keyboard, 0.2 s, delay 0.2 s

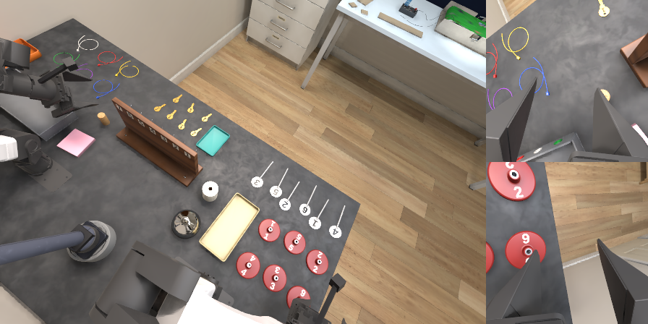R 293 594 -93, 60 80 1, 72 -54 -43, 75. L -385 587 494, 42 76 50, 31 40 -86, 75. Camera 695, 14 89 44, 99 -15 0

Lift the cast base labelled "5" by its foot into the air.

R> a7 f4 w22 k8 q12
